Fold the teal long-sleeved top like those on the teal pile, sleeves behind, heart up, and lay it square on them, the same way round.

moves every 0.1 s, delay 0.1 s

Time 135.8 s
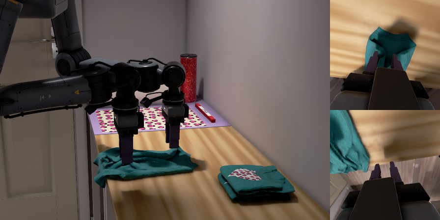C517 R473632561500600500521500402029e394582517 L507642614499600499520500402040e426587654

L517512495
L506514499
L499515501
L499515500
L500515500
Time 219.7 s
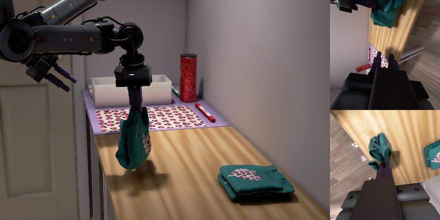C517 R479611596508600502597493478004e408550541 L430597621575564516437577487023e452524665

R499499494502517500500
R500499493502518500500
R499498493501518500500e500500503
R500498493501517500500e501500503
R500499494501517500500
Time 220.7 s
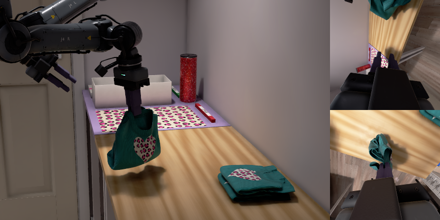C517 R478609589509600502566496425004e406550541 L430597621575564516437576487023e452524665

R500498494502517500500
R500499493502517500500e497501496
R499499493501517500500e499502492
R499499493502517500500e499501492
R500498494502517500500e498501494
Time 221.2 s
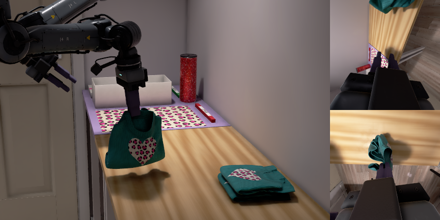C517 R478608585510599502538498407004e406551539 L430597620575564516437577487023e452524665

R500499493502516500500e498500493
R500498493502516500500e498501493
R499498493502517500500e499501494
R499499493502517500500e499500496
R499499494502517501500e499501496
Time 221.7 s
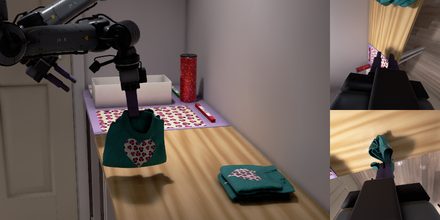C517 R478607581511599503507502400004e405551536 L430597621575564516437576487023e452524665

R499499494502517501500e499501494
R500498493502517500500e498501494
R500498493502517500500e497501494
R500498493502517500500e498500494
R500499493502517500500e498501494
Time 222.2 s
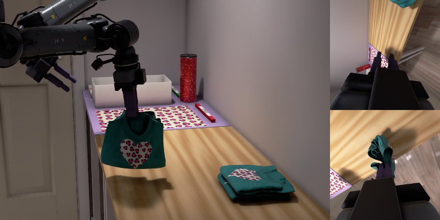C517 R477607577511599503474506404004e404552533 L430597621575564516437577487023e452524665

R499499494502516500500e498501494
R499498494502516500500e498500494
R500498493502517500500e498500494
R499499493502517500500e498500494
R499499493502517500500e497500494
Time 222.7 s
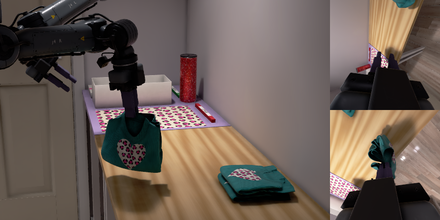C517 R477606573512599503442509419004e402552529 L430597621575564516437577487023e452524665

R500498493502518500500e497500494
R500498493502518500500e497500495
R499499493502517500500e497500495
R499499493502517500500e498501496
R500498493502517500500e499501496
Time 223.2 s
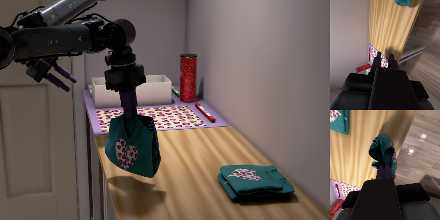C517 R477605570513599503421512440004e401552527 L430597621575564516437577487023e452524665

R500498494502517501500e498501495
R499499493502516501500e497501495
R499499493503516500500e496501497
R499498494503516500500e497501498
R500498494502515500500e499500497
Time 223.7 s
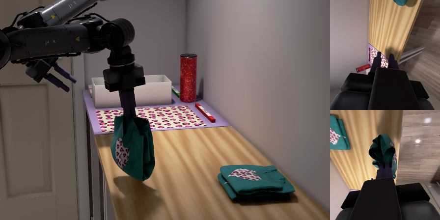C517 R476605566513599504406514469004e399552525 L430597621575564516437576487023e452524665

R501499496501509500500e499499497
R500500499500503500500e500500499
hold
hold
hold
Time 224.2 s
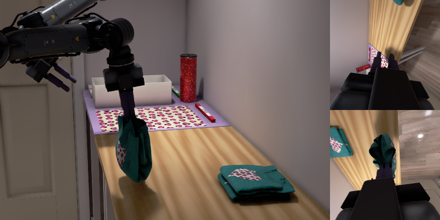C517 R476604565514599503403514479004e399552524 L430597621575564516437577487023e452524665

hold
hold
hold
hold
hold
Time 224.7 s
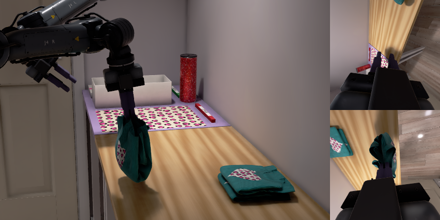C517 R476604565514599503403514479004e399552524 L430597621575564516437577487023e452524665

hold
hold
hold
hold
hold
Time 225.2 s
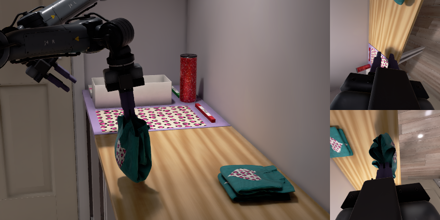C517 R476604565514599503403514479004e399552524 L430597621575564516437577487023e452524665

hold
hold
hold
hold
hold
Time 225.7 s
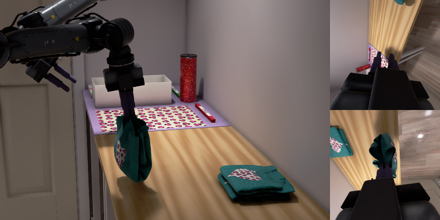C517 R476604565514599503403514479004e399552524 L430597621575564516437577487023e452524665

hold
hold
hold
hold
hold
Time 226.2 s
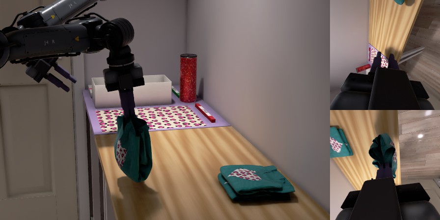C517 R476604565514599503403514479004e399552524 L430597621575564516437577487023e452524665

hold
hold
hold
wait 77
B501500500
B506499500
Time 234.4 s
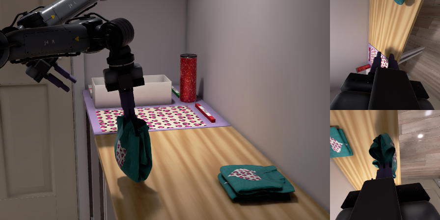C517 R476604565514599503403514479004e399552524 L430597621575564516437576487023e452524665

B517498500
B530497500
B541496500
B551494500
B557493500
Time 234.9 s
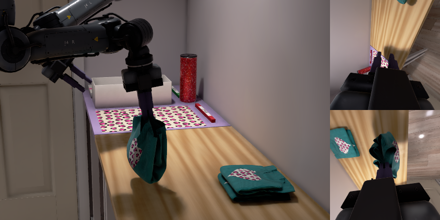C517 R491604564514599503403514479004e411552523 L444597620575564516437577487023e464524664

B561493499
B562493499
B560493500
B555494500
B547495500
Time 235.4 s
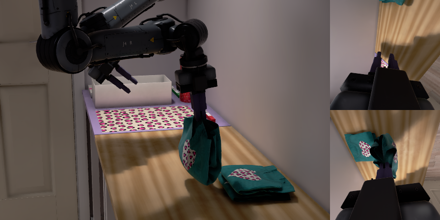C517 R525604561514599503403514479004e444552520 L478597617575564516437577487023e497524661

B538496500
B526497500
B514498500
hold
hold
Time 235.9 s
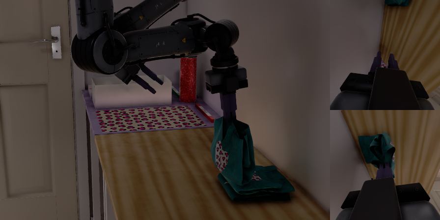C517 R540604560514599503403514479004e463552519 L494597615575564516437577487023e516524660

hold
hold
hold
hold
hold
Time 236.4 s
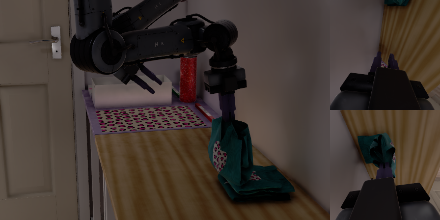C517 R540604560514599503403514479004e462552519 L493597615575564516437576487023e515524660

hold
hold
hold
hold
hold
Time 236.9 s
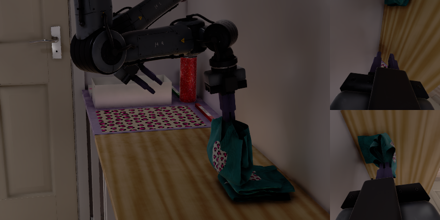C517 R540604560514599503403514479004e463552519 L494597615575564516437577487023e516524660

hold
hold
hold
hold
hold
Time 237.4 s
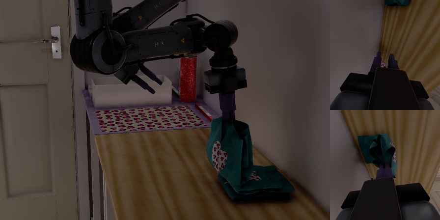C517 R540604560514599503403514479004e463552519 L494597615575564516437577487023e516524660

hold
hold
hold
hold
hold
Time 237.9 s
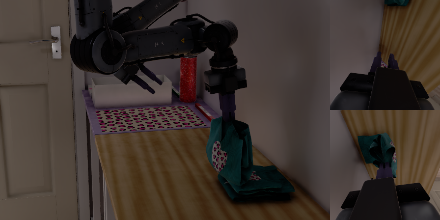C517 R540604560514599503403514479004e463552519 L494597615575564516437577487023e516524660

hold
hold
hold
hold
hold
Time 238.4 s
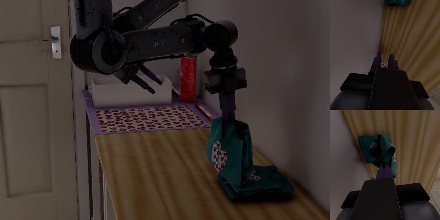C517 R540604560514599503403514479004e463552519 L494597615575564516437577487023e516524660

hold
hold
hold
hold
hold
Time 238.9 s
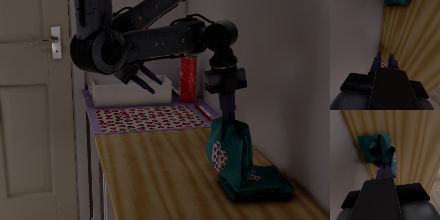C517 R540604560514599503403514479004e463552519 L494597615575564516437577487023e516524660

hold
hold
hold
hold
hold
hold
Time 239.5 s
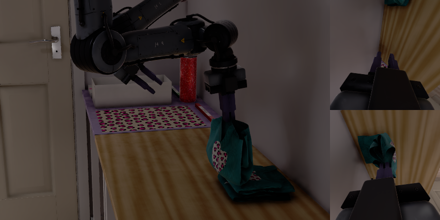C517 R540604560514599503403514479004e463552519 L494597615575564516437577487023e516524660

hold
hold
hold
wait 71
R501500498500503500500
R501499497500505501500
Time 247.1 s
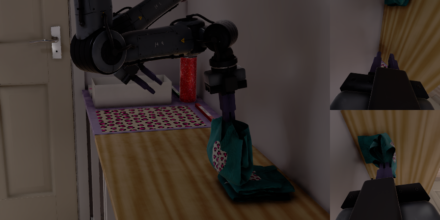C517 R540604560514599503403514480004e463552519 L494597615575564516437577487023e516524660

R501499497501506501500
R502499496501506501500e497500499
R501500497501506501500e498500498
R502500496500505500500
R502499497500505500500
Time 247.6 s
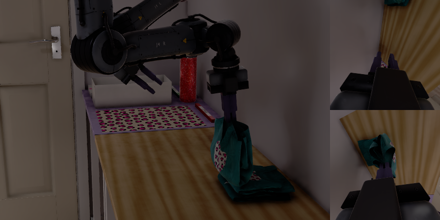C517 R541604558512599503401513491004e463552518 L494597615575564516437576487023e516524660

R501499496500506501500
hold
hold
hold
hold
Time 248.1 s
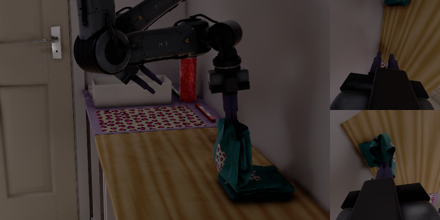C517 R541604557512599502401512497004e465552516 L494597615575564516437577487023e516524660

R501500500
hold
hold
hold
hold
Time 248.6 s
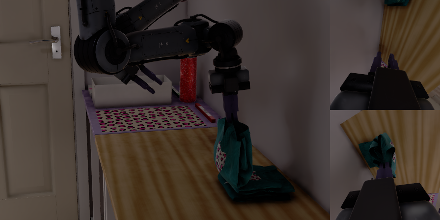C517 R541604557512599502401512496004e465552517 L494597615575564516437577487023e516524660

hold
hold
hold
hold
hold
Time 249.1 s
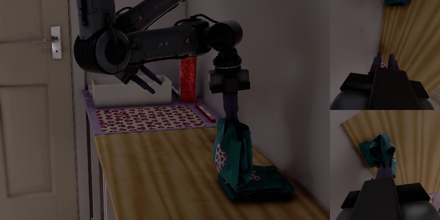C517 R541604557512599502401512496004e465552517 L494597615575564516437577487023e516524660

hold
hold
hold
hold
hold
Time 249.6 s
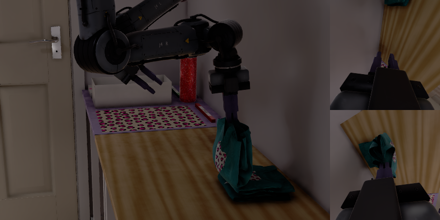C517 R541604557512599502401512496004e465552517 L494597615575564516437577487023e516524660

hold
hold
hold
hold
hold
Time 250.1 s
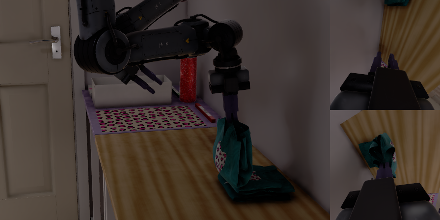C517 R541604557512599502401512496004e465552517 L494597615575564516437577487023e516524660

hold
hold
hold
hold
hold
hold
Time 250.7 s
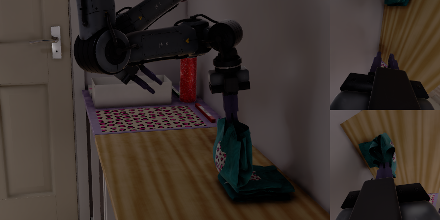C517 R541604557512599502401512496004e465552517 L494597615575564516437577487023e516524660

hold
hold
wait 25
Re492500500
hold
Re488501498
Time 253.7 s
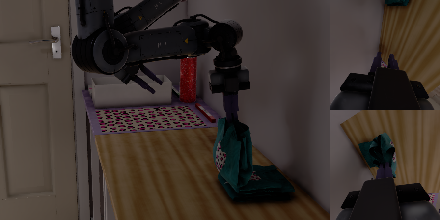C517 R541604557511599502401511496004e464552516 L494597615575564516437577487023e516524660

hold
Re488501498
hold
Re490501500
R501503501e491501503
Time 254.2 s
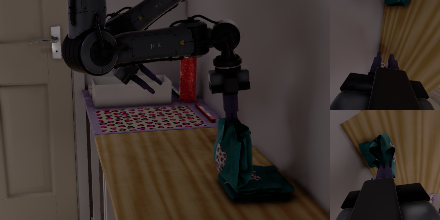C517 R541604556512599502401512496004e459552515 L494597615575564516437576487023e516524660

R502506502e492501504
R501507501e496501506
R502506502
R502507502
R504507502
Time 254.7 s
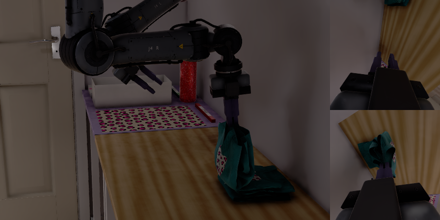C517 R542607557512599502401512497004e457552517 L494597615575564516437576487023e516524660

R508507504500499500500
R512507505500497500500
R514507505500497501500
R514507505499497501500
R515507506499497501500
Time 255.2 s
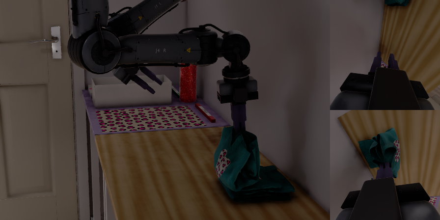C517 R548611560511599502401511493004e460552523 L494597615575564516437577487023e516524660

R517507505500496501500
R517507505500496501500
R516508505499497501500
R516509506499498501500
R515510505500498501500
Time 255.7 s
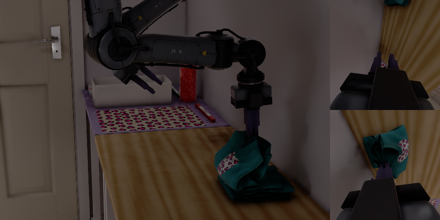C517 R557616563508600501401508486004e469551529 L494597615575564516437577487023e516524660

R515510505500498501500
R513509504500498501500
R508505502
hold
hold
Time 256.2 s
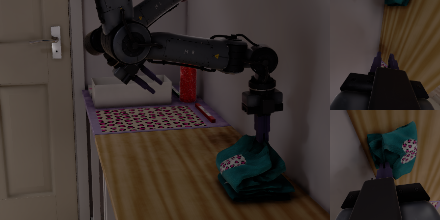C517 R563620564507600502402507483004e476549535 L494597615575564516437577487023e516524660

hold
hold
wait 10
R500502504499497500500
R501504508499495500500
R502504509500495500500
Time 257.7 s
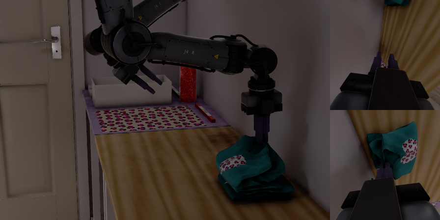C517 R563621565507600501402507480004e476549535 L494597615575564516437577487023e516524660

R502503509500495500500
R501504509500495500500
R501504509500495499500
R501506507500495500500
R501507504500495500500
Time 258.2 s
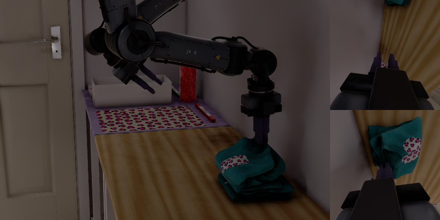C517 R564623570507600501405507471004e478548537 L494597615575564516437577487023e516524660

R502507503500496500500
R501507504500496500500
R501507505500496500500
R501507504499497500500
R501504502500498500500
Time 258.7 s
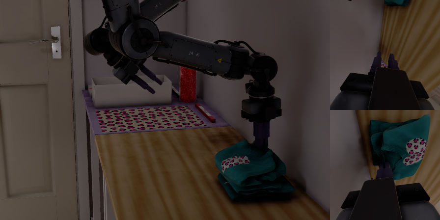C517 R564627572506600502407507464004e481547539 L494597615575564516437577487023e516524660

hold
hold
hold
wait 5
R502504500499501500500
R503508500
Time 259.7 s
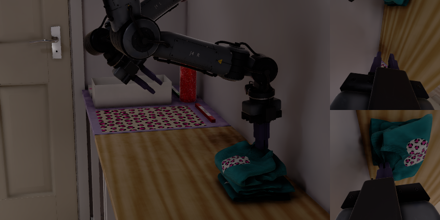C517 R565628573507600502407507463004e482547539 L494597615575564516437577487023e516524660

R504509500500502500500e506498499
R504510499501503500500e507499498
R506509496501504500500e508498499
R508507495501506500500e508497500
R508507493500506500500e509497499
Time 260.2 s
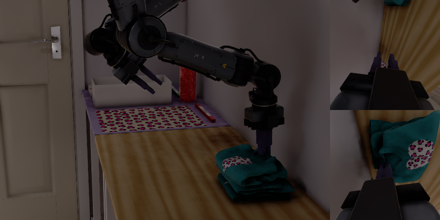C517 R567633572507600502406507468004e485546539 L493597615575564516437576487023e516524660

R507507493500506500500e509497499
R507506493500506500500
R506506493501506500500
R507506493501506500500
R506505494500506500500
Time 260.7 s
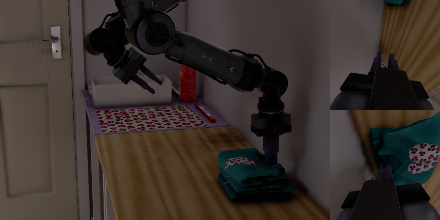C517 R571636568507600502402507479004e490544539 L494597615575564516437577487023e516524660

R504503497
R501501499
hold
hold
hold
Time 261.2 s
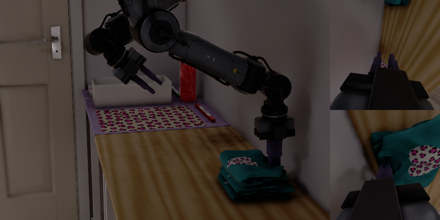C517 R572638566507600501401507484004e492543540 L494597615575564516437577487023e516524660

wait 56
R501502500500500499500
R502504500500499499500
R503504501500499499500
R503504501500499499519
hold
hold
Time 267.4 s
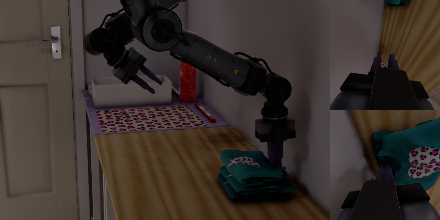C517 R573639567508600501402508483004e493542540 L494597615575564516437577487023e516524660

hold
hold
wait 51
R503499500501499499500
R506497501501499498500
R507496501500499497500
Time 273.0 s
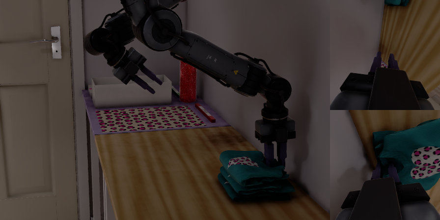C517 R574639567509600502402509482023e494542540 L494597615575564516437577487023e516524660

R507495502
R503491501500499499500
R501485500
R498484499500499500500
R497483499500499500500
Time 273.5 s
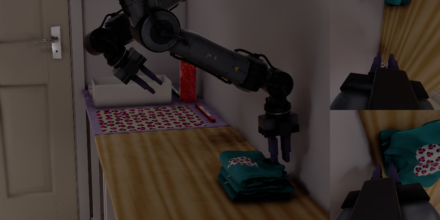C517 R576635567512599502403512481023e492543539 L494597615575564516437577487023e516524660

R491479497
R484477495
R480476494
R480475494
R479475493
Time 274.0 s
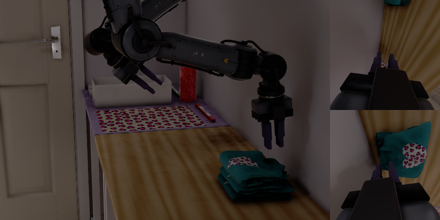C517 R570623565512599502403512480023e481548535 L494597615575564516437576487023e516524660

R476476492500500501500
R475475492
R478477492499500502500
R487486495
R496496498
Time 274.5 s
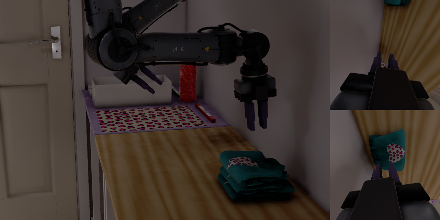C517 R557609561511599502403511480023e469552526 L493597615575564516437576487023e516524660

hold
hold
R499503501500492500503
R498506501499484500507
R497508501499482501500
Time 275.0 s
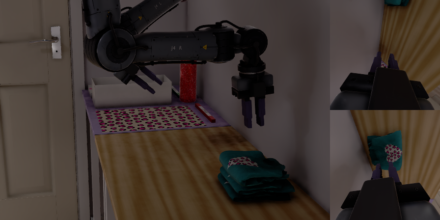C517 R556608561510599502404510475023e468552525 L494597615575564516437577487023e516524660

R497508500499482501511
R497508501498482500500
R497508500498482500504
R498508500499482500500
R497508501499482501504
